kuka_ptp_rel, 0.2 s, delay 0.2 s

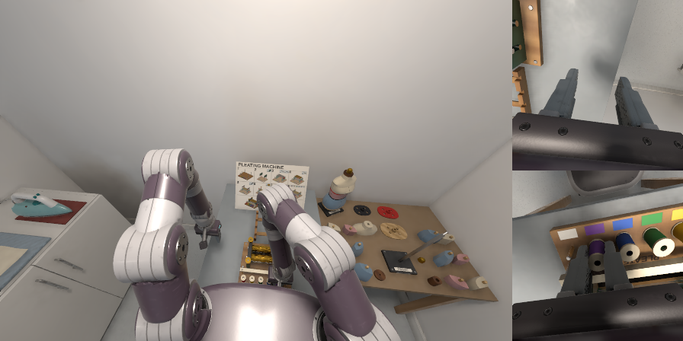R joints -36 55 27 123 0 -25 35, 233 -66 56, 1 0 -100, 0 100 0, 20. L joints 10 25 34 114 -2 7 -8, 346 238 171, 0 0 -100, 0 100 0, 50. Torso joints 839. Base. Camera 24 9 919, 72 7 -69, 10 -100 0

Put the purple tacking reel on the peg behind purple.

R: PTP_REL {A1 0.11, A2 0.70, A3 0.18, A4 -0.64, A5 -0.01, A6 -0.24, A7 -0.10}
R: GRIP(10.4)
